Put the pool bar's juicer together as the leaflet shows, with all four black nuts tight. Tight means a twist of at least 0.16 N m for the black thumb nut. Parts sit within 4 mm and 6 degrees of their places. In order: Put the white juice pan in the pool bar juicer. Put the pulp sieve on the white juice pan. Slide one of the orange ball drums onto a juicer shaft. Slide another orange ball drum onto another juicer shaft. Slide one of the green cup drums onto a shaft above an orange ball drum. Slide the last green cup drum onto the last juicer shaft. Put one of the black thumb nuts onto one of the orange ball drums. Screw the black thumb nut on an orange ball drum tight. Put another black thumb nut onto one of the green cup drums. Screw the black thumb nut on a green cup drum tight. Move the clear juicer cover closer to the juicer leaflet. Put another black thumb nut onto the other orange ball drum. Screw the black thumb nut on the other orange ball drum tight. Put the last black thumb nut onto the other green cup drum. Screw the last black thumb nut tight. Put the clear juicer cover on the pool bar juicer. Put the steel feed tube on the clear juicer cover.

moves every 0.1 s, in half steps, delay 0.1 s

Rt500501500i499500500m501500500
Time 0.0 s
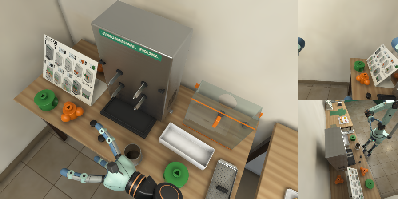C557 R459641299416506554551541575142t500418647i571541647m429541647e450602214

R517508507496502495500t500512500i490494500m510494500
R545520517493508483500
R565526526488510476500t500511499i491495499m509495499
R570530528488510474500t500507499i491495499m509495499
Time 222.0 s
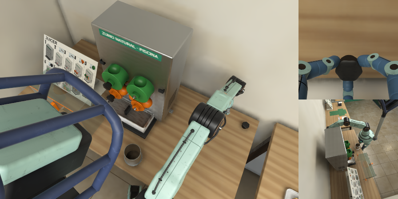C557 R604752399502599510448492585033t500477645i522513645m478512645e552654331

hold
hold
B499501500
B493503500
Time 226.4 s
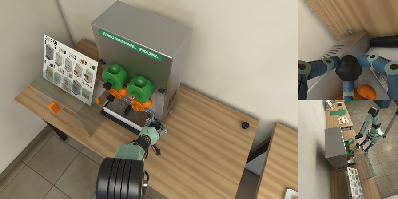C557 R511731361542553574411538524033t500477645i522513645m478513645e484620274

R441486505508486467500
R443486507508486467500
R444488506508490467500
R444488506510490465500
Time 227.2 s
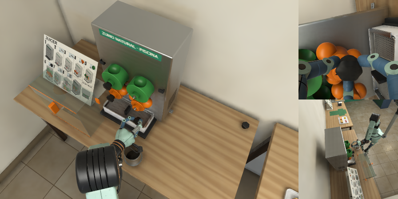C557 R488725363550520584437575519033t500477645i522513645m478513645e470628283

R450488509513498466500
R471490525512500471500
R493494538509500479500
R501496528505500488500
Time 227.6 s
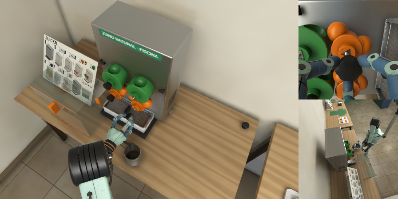C557 R480721367551501586455586525033t500477645i521513645m478513645e463637289

R501498510
hold
hold
R508500509498502501500
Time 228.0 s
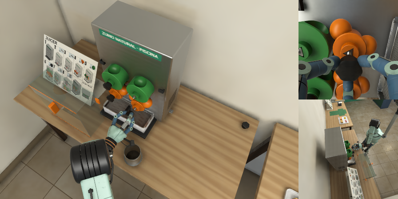C557 R480721369551498586459587527033t500477645i521513645m478513645e462639292

R516500518
R514498517498502501500
R510500512
R508500509
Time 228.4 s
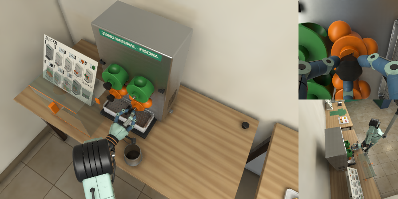C557 R482721372553500585458587526033t500477645i521513645m478513645e464639292

R505500506
R501500504
hold
R500500500
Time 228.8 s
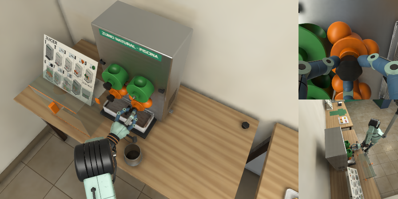C557 R483721374553500585458587526033t500477645i521513645m478513645e465640292

hold
R501500502
R501500504
R502500506
R504500507
R502500506505500506500
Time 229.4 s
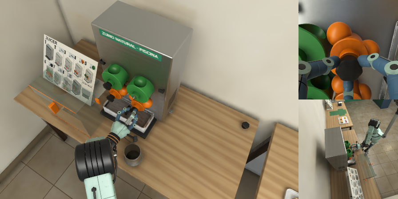C557 R484721374553500585458587526033t500477645i522513645m478513645e465640292

R502500506525500539500
R502500506545500574500
R502500506554500591500
R502498506557500594500
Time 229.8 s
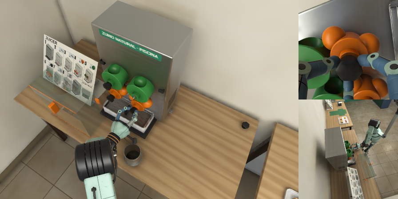C557 R484721374553499585431557544033t500477645i522512645m479513645e465640293

R502498506557500594500
R502498506558500592500i467485480
R502498506559500594500
R501498507557500594500
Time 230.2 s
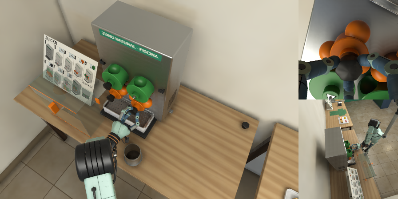C557 R484721374553499585417479552033t500477645i522512645m479513645e465640293

R501496507558500595500
R502496506559500594500
R502496506561500595500
R502496506558500592500
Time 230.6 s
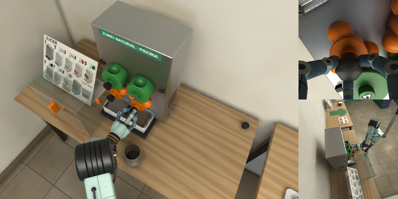C557 R484721374553500585458413526033t500476646i522512645m479512645e465640293

R502496506558500592500
R502496506559500594500
R504496505559500594500
R504496505558500592500
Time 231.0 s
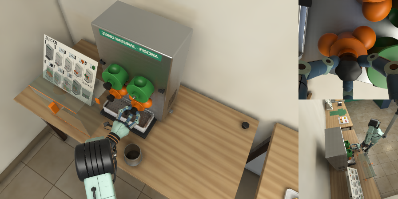C557 R484721375553500585526405484033t500476646i521512645m478512645e465640293

R504496505559500594500
R504496505561500595500
R504496505561502595500i469485481m532482478
R504496505559502594500
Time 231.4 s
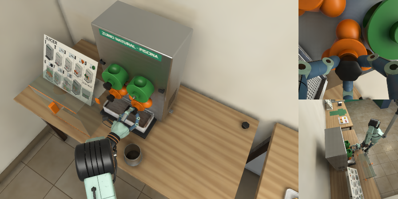C557 R484721375553500585580468450033t500477645i521513645m478512646e465640293

R505496503559500594500
R505498503558500592500
R505498503557500594500
R504498505557502594500
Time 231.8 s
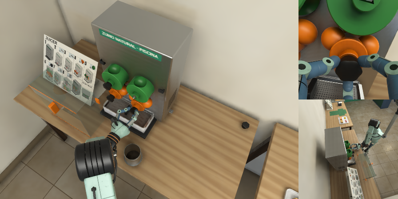C557 R484721375552500585578540452033t500477645i521513645m478512645e465640293

R504498505558502592500
R503500503558500592500
R503500503557500594500t499523488i469483481
R503500503553502586500
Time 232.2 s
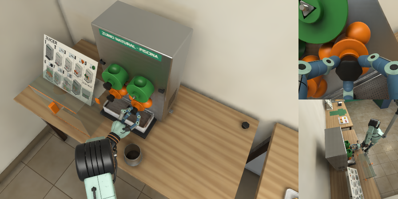C557 R484721375552499585528595484033t500477645i521513645m478513645e465640293

R503500503533502554500
hold
hold
hold
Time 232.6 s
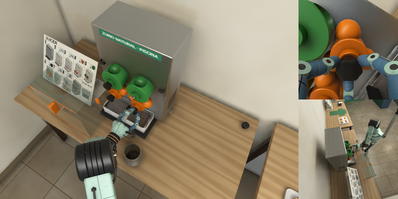C557 R484721375553499585496600503033t500477645i522513646m478513645e465640293

Rt500512495i483491492m518490491
R501500502499500498500t500501500i499500500m501500500
R501500502499500496500t500498500i502501500m498501500
R503500503496500493500t500496500i503502500m497502500
R503500503487500479500t500492500i505503500m495503500
R501500502475500461500t500491500i506503500m494503500
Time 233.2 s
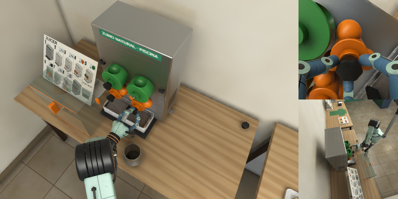C557 R484721375553499585499600502038t500474646i524514646m476514646e465640293

R500500500461500436500t500494501i504502501m496502501
R500500500450500417500
R500500500444500411500
R500500500443500406500
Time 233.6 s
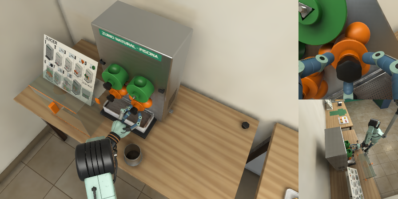C557 R484721375553499585542587475052t500466646i529517647m471517646e465640293

R500500500443500406500
R500500500443500409500
R500500500443500409500
R500500500445500408500
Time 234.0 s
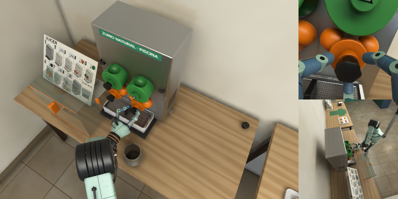C557 R484721375553500585583521448052t500466647i529517647m471517647e465640293

R500500500443500406500
R500500500445500408500
R500500500443500409500
R500500500441500406500
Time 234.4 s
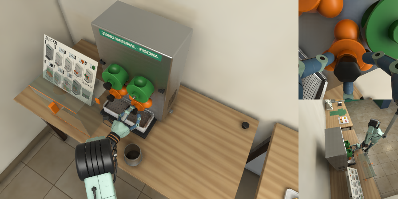C557 R484721375553499585564434459052t500466647i529517647m471517647e465640293

R499500498443500406500
R500500500445500408500
R500500500443500409500
R500500500442500408500
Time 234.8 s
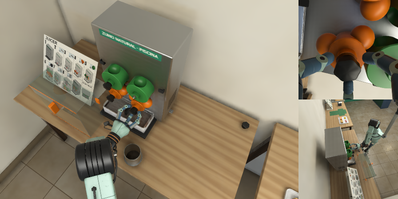C557 R484721375553499585510401493052t500466647i529517647m471517647e465640293

R500500500443500406500
R500500500445500408500
R500500500442500405500
R500500500443500406500
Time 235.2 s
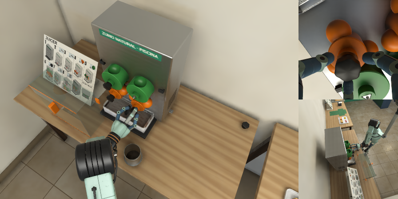C557 R484721375553499585444424534052t500466647i529517647m471517647e465640293

R500500500443502409500
R500500500442502408500
R500500500443500406500
R500500500448500415500
